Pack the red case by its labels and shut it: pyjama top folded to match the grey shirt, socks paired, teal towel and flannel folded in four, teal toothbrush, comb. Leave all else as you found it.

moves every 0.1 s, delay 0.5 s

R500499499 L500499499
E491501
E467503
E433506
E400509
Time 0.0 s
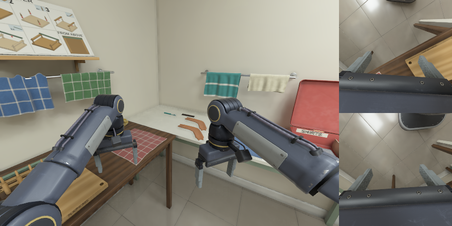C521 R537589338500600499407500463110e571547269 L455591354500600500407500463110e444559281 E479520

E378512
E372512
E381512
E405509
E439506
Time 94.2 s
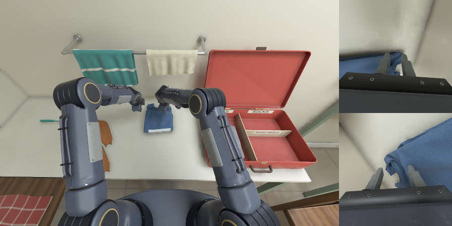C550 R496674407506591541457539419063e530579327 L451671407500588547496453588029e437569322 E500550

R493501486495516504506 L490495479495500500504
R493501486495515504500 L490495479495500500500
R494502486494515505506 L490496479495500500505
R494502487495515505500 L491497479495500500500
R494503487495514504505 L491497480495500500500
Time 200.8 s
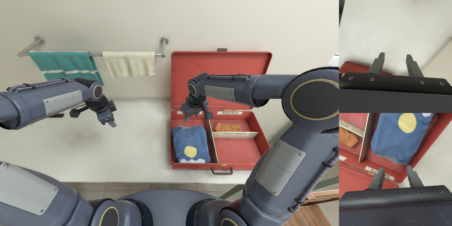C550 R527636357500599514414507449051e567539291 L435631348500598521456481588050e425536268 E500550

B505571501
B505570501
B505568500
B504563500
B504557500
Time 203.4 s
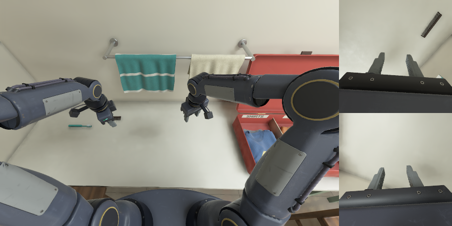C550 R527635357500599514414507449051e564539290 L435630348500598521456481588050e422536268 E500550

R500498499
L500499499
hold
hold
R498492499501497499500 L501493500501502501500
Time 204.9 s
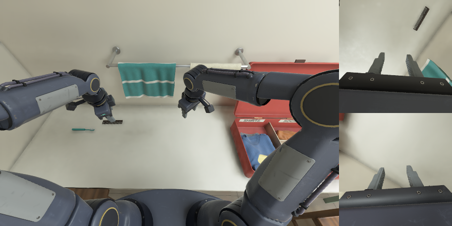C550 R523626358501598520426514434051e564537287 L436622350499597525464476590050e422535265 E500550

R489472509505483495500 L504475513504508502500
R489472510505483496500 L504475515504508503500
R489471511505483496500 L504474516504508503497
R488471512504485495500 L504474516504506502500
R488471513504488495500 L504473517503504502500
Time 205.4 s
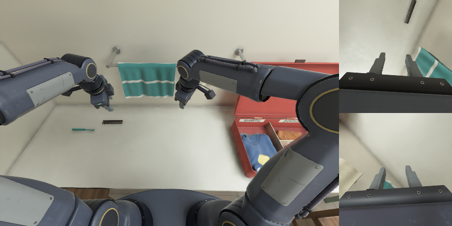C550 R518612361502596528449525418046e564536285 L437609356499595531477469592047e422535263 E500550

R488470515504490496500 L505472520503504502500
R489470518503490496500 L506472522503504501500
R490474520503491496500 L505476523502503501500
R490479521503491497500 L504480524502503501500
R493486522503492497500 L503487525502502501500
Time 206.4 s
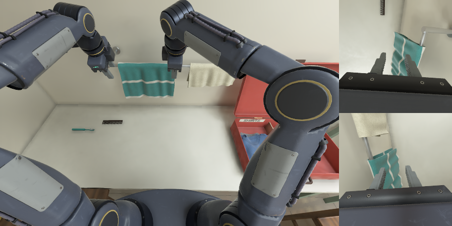C550 R505583378500591541497541409046e556539293 L441583378500591541498459591044e425537275 E500550

R500504521 L501504522
R500504518 L501504518
R500503510 L501502510
L500500502
hold
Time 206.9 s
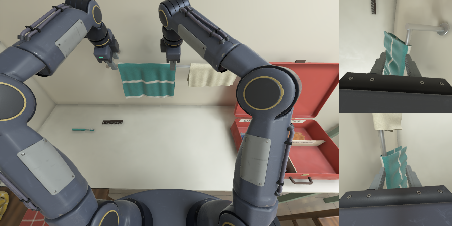C550 R504583391499591542501542409046e549545302 L442583391500591542499458591044e428541289 E500550

L501499498
hold
hold
R501500500 L501500500
R502501502 L501500502
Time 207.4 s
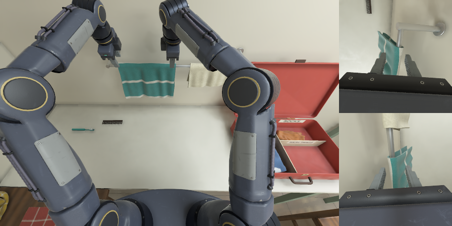C550 R503585397499591542501542409046e545550308 L441585398500591542499458591044e430545296 E500550

R502502503501500499500 L500501504
R502502504 L500502504
R501503503 L501502503
R501503503 L501502503
R501503503 L501502503
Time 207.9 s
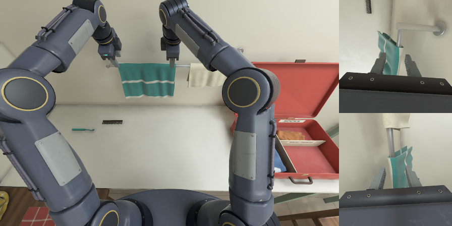C550 R503585398499591542501542409046e545550308 L442585398500591542499458591044e430545296 E500550

R501503503 L500503503
R501503502 L501503503
R501504502 L501503502
R501504502 L501504502
R501505502 L501504502
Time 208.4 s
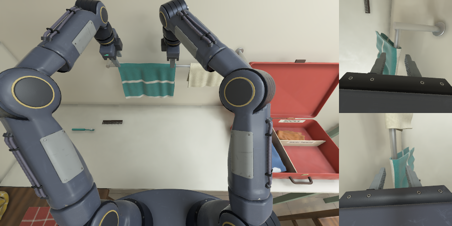C550 R504587400500590543501543410046e544551310 L442587401500591542499458591044e431546299 E500550

R501504501 L501504502
R501504501 L501504501
R501504501 L500504500
R501505501 L500504500
R501504500 L501505501
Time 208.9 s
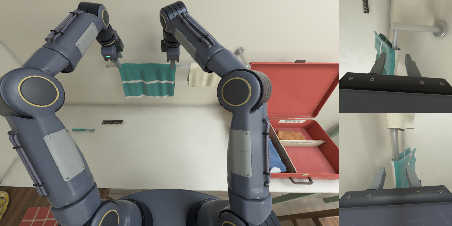C550 R504589402500590543501543410046e543553311 L442589403500591542499458591044e431548301 E500550

R501504500 L501505501
R501504500 L501504500
R500505500 L500504500
R500505500 L500505500
R501504499 L501504499
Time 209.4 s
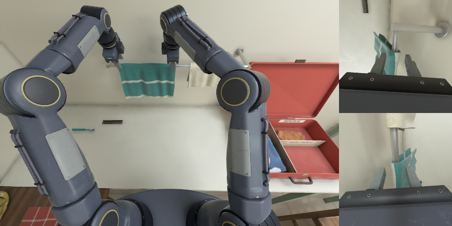C550 R504592404500590543501543410046e543554312 L442592404500591542499458591044e431548302 E500550

R501501499
hold
hold
R500499498500500500497 L500499499500500500497
hold
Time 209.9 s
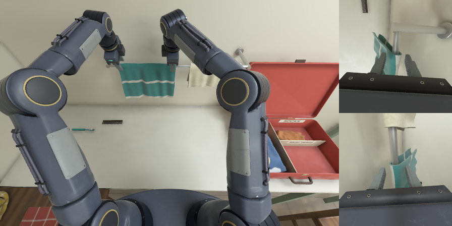C550 R504595404500590543501543410046e543554312 L441595405500591542499458591044e431549302 E500550

hold
R501499499500500500497
hold
R501500499500500500497 L501499498500500500497
hold
R501499498500500500497 L501499499500500500497
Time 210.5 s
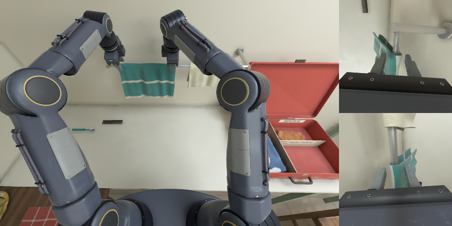C550 R504595404500590543501543410043e543554312 L441595405500591542499458591044e431549303 E500550

R501499498
R501499498500500500497 L501499499500500500497
hold
R501499499500500500497 L501499498500500500497
hold
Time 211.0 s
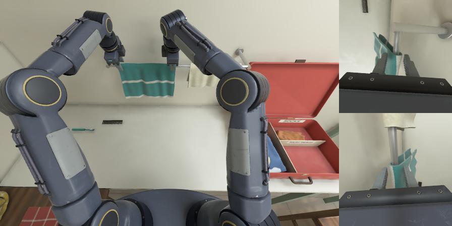C550 R504595404500591542501542409034e543554312 L442595405500591542499458591034e431549302 E500550

R500500499500500500497 L500499499501500500497
hold
R500499498501500500497 L500499498500500500497
L501499498
R501499499500500501497 L501499499500500500497
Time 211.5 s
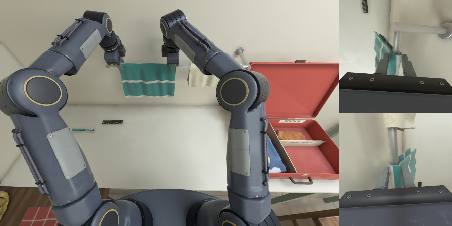C550 R504595404500591542501542409028e543554312 L442595405500591542499458591029e431549303 E500550

hold
L501499499500500500497
hold
hold
hold
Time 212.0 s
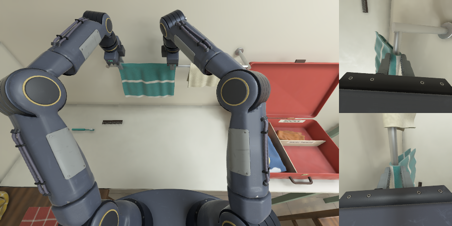C550 R504595404500590543501543410022e543554312 L441595405500591542499458591022e431549302 E500550

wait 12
R501498498 L501498498
R501497498 L501497498
R501497497 L501496498
R501496497 L501496497
R501496497 L501496497
R500497498500500500497 L501496498
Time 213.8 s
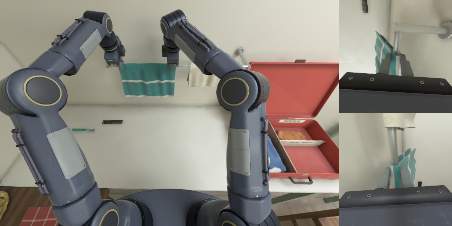C550 R504595404500591542501542409022e544554313 L442595405500591542499458591021e431549303 E500550

R500497498 L501496498
R501498498 L500497498500500500497
R501498498 L500498498
R501498498500500500497 L500498498
R501497498 L501497498
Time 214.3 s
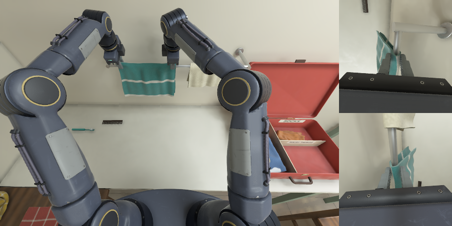C550 R504594404500591542501542409021e544554312 L442594404500591542499458591021e431549302 E500550

R501497498501500500497 L501497498501500500497
R501497498 L501497498
R501497497500500500497 L500497498500500500497
L501497498
R500498498500500500497 L501498498500500500497
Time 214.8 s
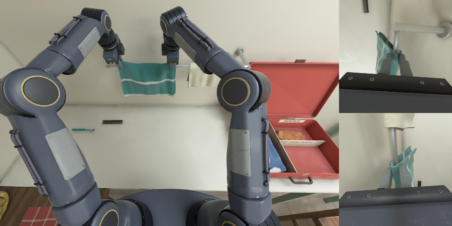C550 R504593403500591542501542409017e543554312 L442593404500591542499458591018e431549302 E500550

R501497497 L501497497
R501497497 L500497497500500500497
R501497497 L501497497
L501498498
R501498498 L501498498500500500497
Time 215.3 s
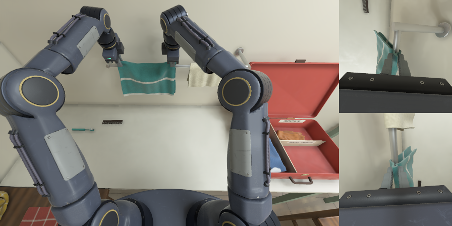C550 R504592403500590543501543410011e544553311 L442592403500591542499458591011e431548301 E500550

hold
hold
hold
hold
L500499499500500500507
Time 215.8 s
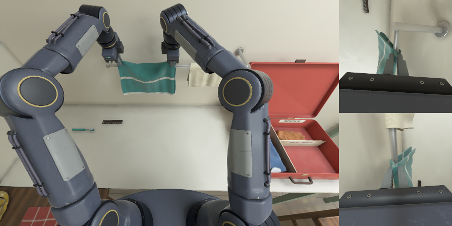C550 R504591402500590543501543410011e544553311 L442590403500591542499458591005e431548301 E500550

hold
hold
hold
hold
hold
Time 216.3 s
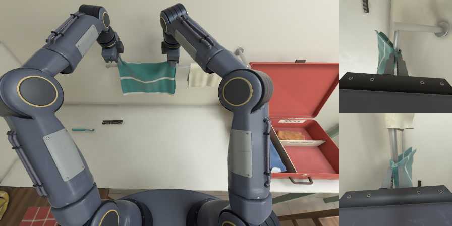C550 R504591402500590543501543410011e544553311 L442590403500591542499458591005e431548301 E500550

R500499499500500500495 L501499498500500501490
R500499499500500500495
R501499498500500500495 L501499499500500500500
R501499498
hold
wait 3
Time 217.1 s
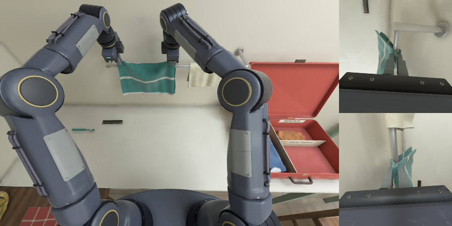C550 R504591402500591543501543409010e543553311 L442590403499591542499458591006e431548301 E500550

hold
R501494497 L501494496501500500500
R501489495501500500500 L500489494
R501484492502500500500 L500484492502500500500
R502482491502500500500 L500482491
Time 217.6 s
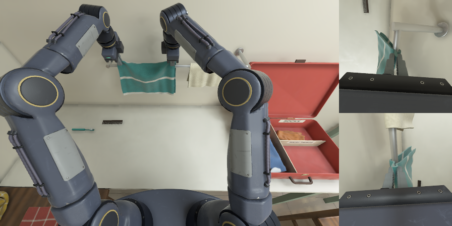C550 R504590402500590543501543410007e543553311 L442590403500591542499458591005e431548301 E500550

R502481490502500500500 L501482489502500500500
R502482489502500500500 L501482488502500500500
R502481487502500500500 L500481487502500500500
R501479485503500500500 L500479485502500500500
R500479483503500500500 L501479483503500500500
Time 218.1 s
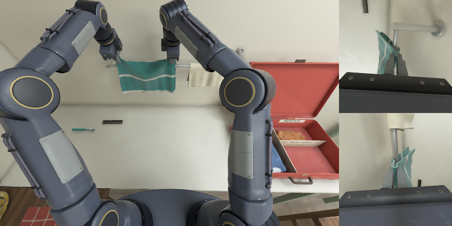C550 R504586400500590544501544410007e544551309 L441586401500590544499456590005e430546299 E500550

R501479481503500500500 L501479481503500500500
R501479479503500501500 L501479479503500500500
R501480477503500501500 L501480477503500500500
R501482476503500500500 L500482476504500500500
R501484475503500500500 L500483475504500500500
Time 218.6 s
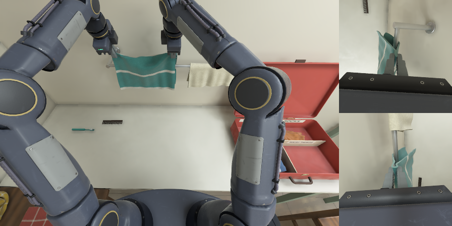C550 R504576394500588548501548412007e546546304 L441576395500588547499453588005e430542292 E500550

R501487475503500500500 L501486476
R501490476 L501490476502500500500
R500492476501500500500 L501492476
R500492476501500500500 L501492476501500500500
R501493476 L501493476501500501500
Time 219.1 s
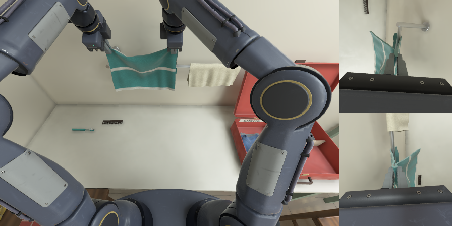C550 R504565383499585553501553415007e550540294 L441566383500585553499447585005e427538279 E500550

R501495477501500500500 L501494477
R501496479 L500495479501500500500
R501496480501500500500 L500497481
R501498482501500500500 L500498483501500500500
R501499485 L501499485
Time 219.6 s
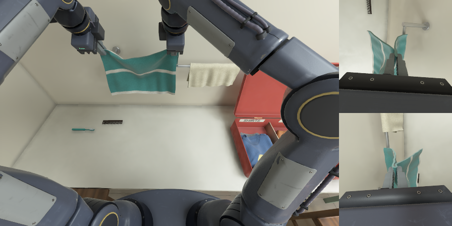C550 R504561371500583556501556417007e556535284 L442561371500583556499444583005e425535267 E500550

R501499491 L501499490
hold
hold
hold
L501499498501500500500
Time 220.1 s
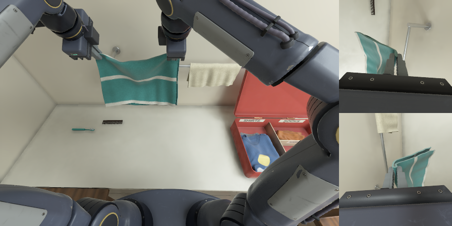C550 R505559361500582557501557418007e560533277 L442559361499582557500443582005e423534256 E500550

hold
hold
L500499499
R501499499501500500500
hold
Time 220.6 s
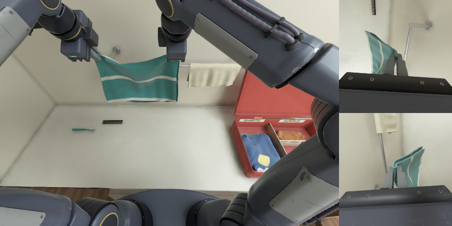C550 R505559360500582557501557418007e561533276 L442559360499582557500443582005e422534254 E500550

R500499498
L501499499
hold
hold
hold
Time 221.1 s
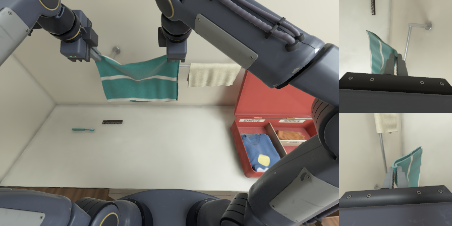C550 R505559360500582557501557418007e561533276 L442559360500582557500443582005e422534254 E500550

hold
hold
hold
hold
hold
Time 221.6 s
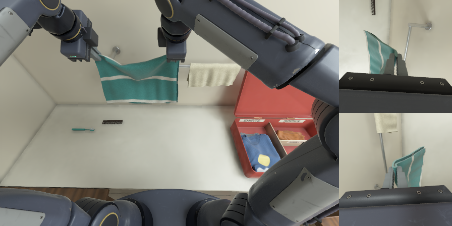C550 R505559360500582558501558418007e561533276 L442559360500582557500443582005e422534254 E500550

hold
hold
hold
hold
hold
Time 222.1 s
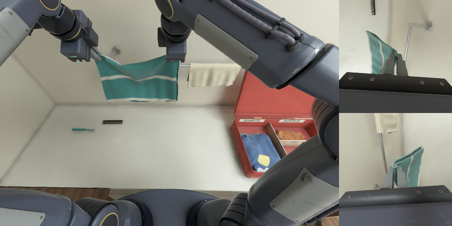C550 R505559360500582558501558418007e561533276 L442559360500582557500443582005e422534254 E500550

hold
hold
hold
hold
hold
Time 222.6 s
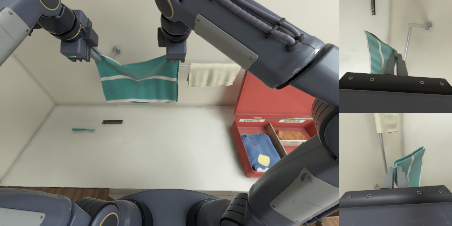C550 R505559360500582558501558418007e561533276 L442559360500582557500443582005e422534254 E500550

hold
hold
hold
hold
hold
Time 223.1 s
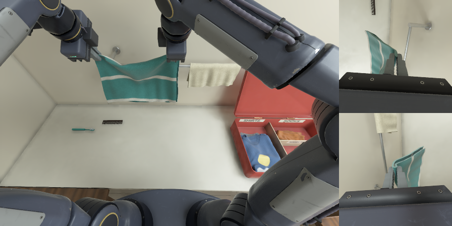C550 R505559360500582558501558418007e561533276 L442559360500582557500443582005e422534254 E500550

hold
R504507499499500500500 L504506499499500500500
R508514500498500500500 L507514500498500500500
R510519502497500500500 L509520501498500500500
R511521502497500500500 L509521501497500500500
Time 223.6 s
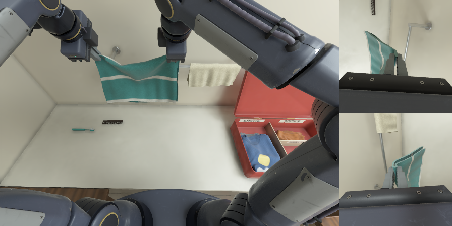C550 R505559360500582558501558418007e561533276 L442559360500582557500443582005e422534254 E500550

R511525502496500500500 L509524501496499500500
R512527502496500500500 L511527502496500500500
R513529503496500500500 L512529503496500500500
R514531503496500500500 L512531503496500500500
R514533504495500500500 L512533503495500500500
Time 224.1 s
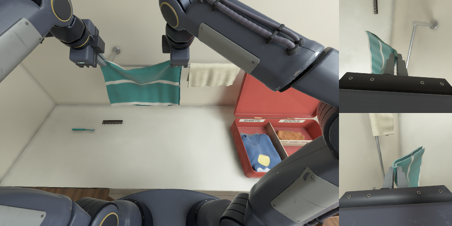C550 R508566361500584555501555416007e563533275 L444566361500584555500445584005e422534255 E500550

R514534504495500500500 L512534503495500500500
R514536505495500500500 L512536504495500500500
R514536505495500500500 L512536505495500500500
R513538506495500500500 L513538505494500500500
R513538506495500500500 L513538505495500499500
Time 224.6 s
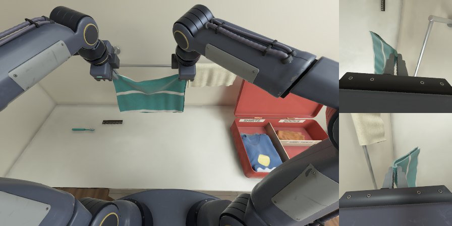C550 R514582363500588548501548412007e566534276 L450582363499588548499452588005e423534260 E500550

R513537506495500500500 L512537505496500499500
R512537506496500500500 L511537505496500500500
R511535507497499501500 L510536506496500500500
R510535507496500500500 L509535507496500500500
R510533507496500500500 L509533506497500500500
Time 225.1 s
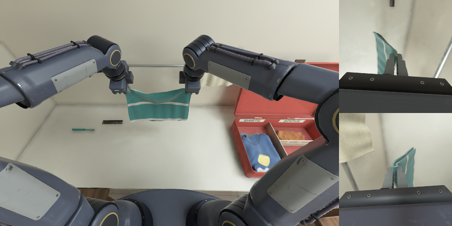C550 R521602366500592540501540408007e567535280 L457602366499592539499461592005e426535271 E500550

R509533507497500500500 L509532506497500500500
R508530506498500500500 L508529506497500500500
R507528506497500500500 L507528506497500500500
R507526506497500500500 L506526506497500500500
R507524505498500500500 L505524506
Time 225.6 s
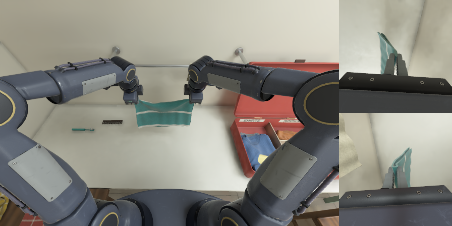C550 R527622371500595532501532405007e566538288 L462622370500595532499468595005e429539284 E500550

R505520504499500500500 L505520505498500500500
R504517503499500500500 L504516503
R502509502499500500500 L502509501499500500500
hold
hold
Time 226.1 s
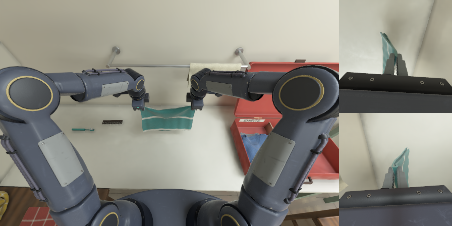C550 R531638375500596526501527404007e565544298 L466638374500596526499474596005e433544296 E500550

hold
hold
hold
hold
L500499499
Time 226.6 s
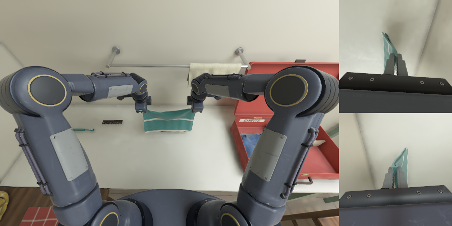C550 R533644376500597525501525403007e565546302 L467644375500597524499476597005e435547302 E500550

hold
hold
hold
hold
hold
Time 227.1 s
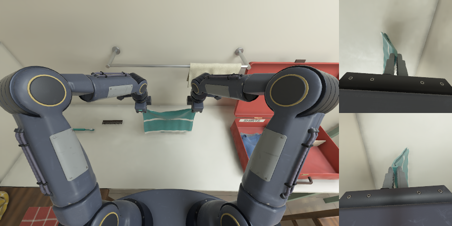C550 R533644376500597525501525403007e565546302 L467644375500597524499476597005e435547302 E500550

Le510497499
Le520494497
Le524493496
L500499499e524494496
Le524495496
